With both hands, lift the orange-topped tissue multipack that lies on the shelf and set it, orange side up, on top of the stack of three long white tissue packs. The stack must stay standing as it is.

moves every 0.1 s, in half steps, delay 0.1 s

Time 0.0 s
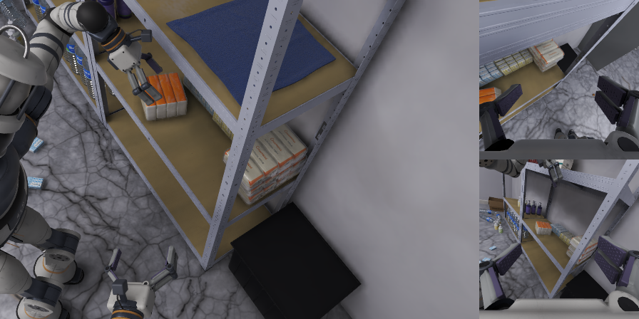C557 R488743336513518597595470493120e433695249 L485721440566573482500476403120e412724488

hold
R500506500 L500506500
R500518500e503516497 L502518499e503514500
R500534500500500503500e505532496 L502532499500500503500e507530499
R500544500e504548492 L500542500e510544500
R500546500e504554492 L501546502e506554498
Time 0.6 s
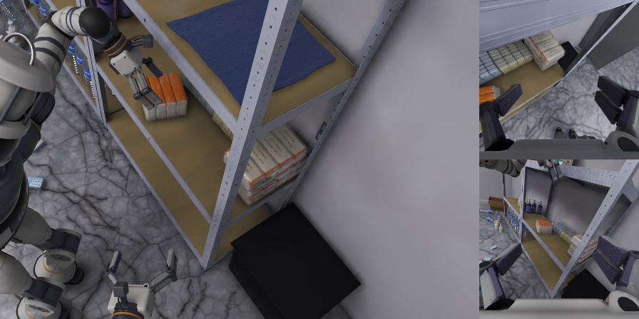C557 R488749336512519597595471493120e434701248 L485727440565574482501476403120e413729488

R500558500e507558492 L500558500e499560498
R500554500e505554493 L500556500e497556497
R500548500e503548495 L500548500e499548498
R500544500e503548495 L500546500e502546499
R500544500e503548495 L500546500e502546499
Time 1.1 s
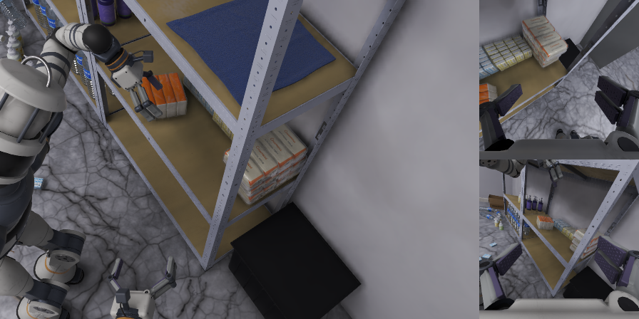C557 R488761336512519597595471493120e435712247 L485740440565574482500476403120e413740487

R500540500e502542496 L500540500e502542499
R500538500e502540496 L500538500e502542499
R500536500e502538496 L500538500e500538500
R500540500e503542497 L500540500e499542498
R500542500e503544497 L500542500e499542498
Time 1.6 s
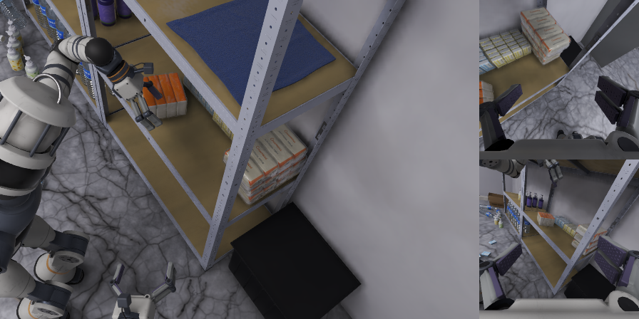C557 R488771336512519597595471494120e435723245 L485750440565574482501476403120e413751487

R500544500e503546495 L500544500e499546498
R500538500e502540496 L500538500e499540498
R500534500502500499500e502536496 L500534500e500538500
R500528500e499532496 L500528500502500499500e506536501
R500516500499500498500e497524497 L500518500500500497500e507528499
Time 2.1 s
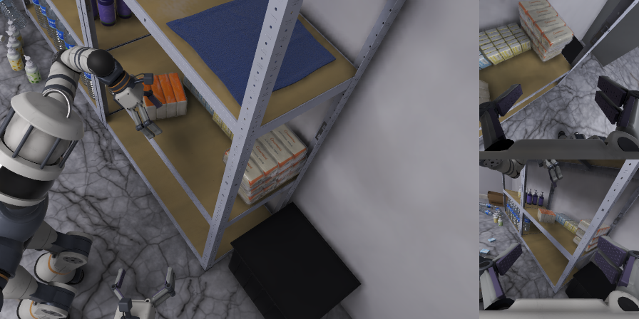C557 R488781336513518598595470493120e436733244 L485760440565574482500476403120e412762487

R500504500499500498500e495508497
L498500501
hold
L500502500
hold
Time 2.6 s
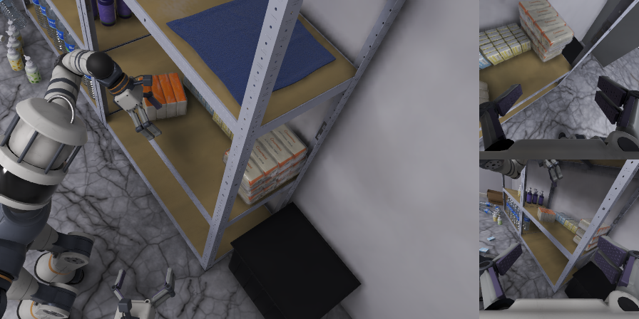C557 R488782336513518597595470493120e435736244 L485761440566573482500476403120e413765487

R500502503500500500460 L501504502498500501477
R497510513495500504460 L502512512494494502500
R496520527490502510460 L501522527487486506500e461512496
R496530542484506515500 L499538547476476509500e432510489
R494536556481510518500 L496552565472468513500e409508483
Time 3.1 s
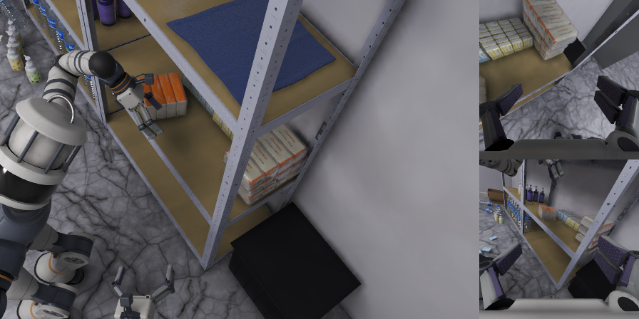C557 R487785339513523596596474494120e437735245 L485764444565574481507469405112e410767486

R496542571478512518460 L485570587466458515500e402514471
R497546582478516518460 L477582601461450516500
R499550591483518517460 L465592609461446516500
R500550595489518514460 L455594606464444516500
R499554607494514512460 L451590604464442513500
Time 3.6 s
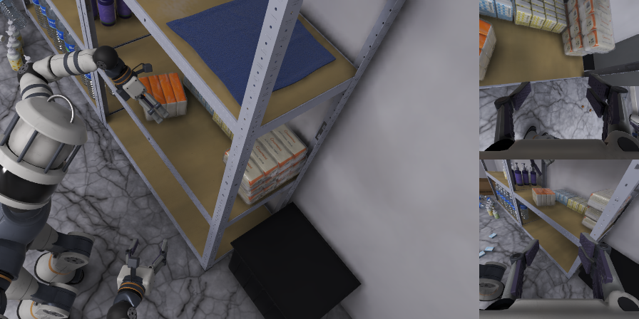C557 R487796359519541589598487485061e449737254 L480784467563576482546446430097e387772479

R500558611500512510460 L450584600466442509500
R499552597505512506461 L459568582474452503500
R499542575507510505500 L470550561483462501500e466502474
R498536561507506502500 L479536548489468499500e472490481
R498534558507504502500 L483532542489472499500e465432492
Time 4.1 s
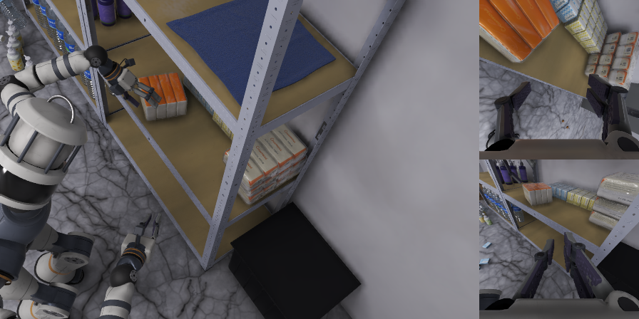C557 R486810385523541588597495477000e462772269 L469802488565575491570435471097e372776468

R498536561508506501500 L483532545489470496500e462358497
R495540566508508501500 L478534552490466498500e477346500
R494544569508508501500 L477534557492462496500e497400500
R494544572510510500500 L475536561492460493500e500452497
R494546575513512500500 L472540564492456493500e502474499
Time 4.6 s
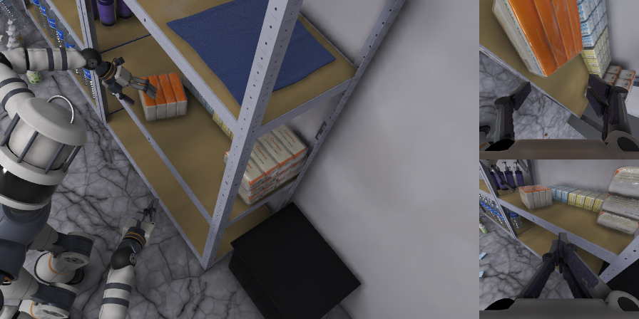C557 R485819400526536589596498473000e461789280 L465809500568573502573432496097e368752468

R493546570513514500500 L468540565494454492500e502482499
R493540558510514500500 L470536555496460495500e503484500
R495528538506510498500 L477526539499472496500e504486502
R498516520503506497500 L488512520e505490503
L495504507500496500500e501494502
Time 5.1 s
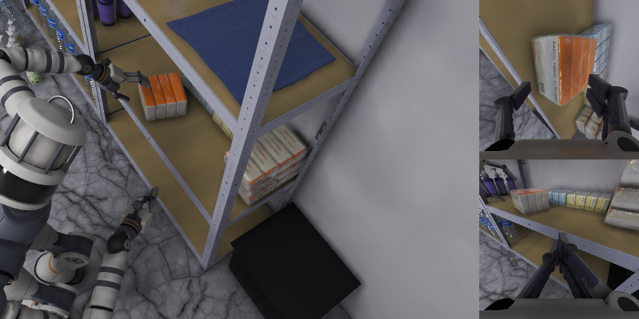C557 R484828415535529589593500464000e450810297 L458818514569570521566428521097e368748468

Le501496502
hold
hold
hold
L514512504
L526528510
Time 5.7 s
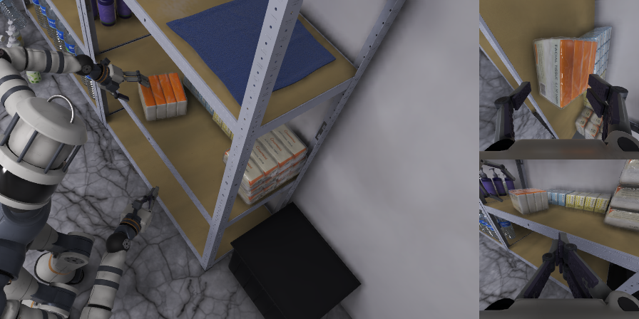C557 R483828415535529589593500463000e449810297 L458818514568570521567429522097e368747468

R500500500 L539544517500502503500
L548550521500502503500
L545546517500502503500
L534536513
L522524508
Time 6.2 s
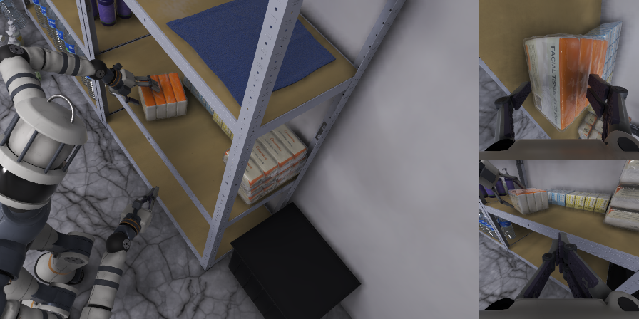C557 R483828415535529589593500463000e449810297 L468829518568571520568430521097e380753478

L514518504
L508512504
hold
L504506502500500503490
L503506500500500503490
